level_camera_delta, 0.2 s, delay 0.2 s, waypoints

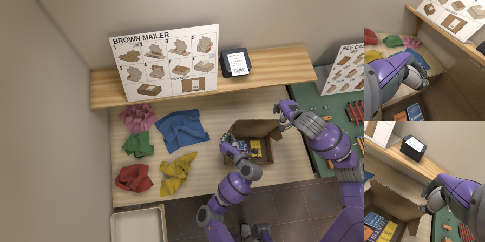R 400 880 319, 0 100 0, -1 0 100, 24, tips 15 27 124, 21 66 125, 4 66 126, -13 67 122. L 225 1026 267, 27 60 75, 96 -13 -24, 0, tips 15 -40 123, 21 -53 124, 4 -53 125, -12 -54 121. Base. Camera 1216, -1 95 32, 100 1 0

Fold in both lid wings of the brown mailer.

R535509501500500515508t500494500i500507500m500506500r500506500 L500500500500500500500t501482493i500505498m501508496r500502499 B500500500
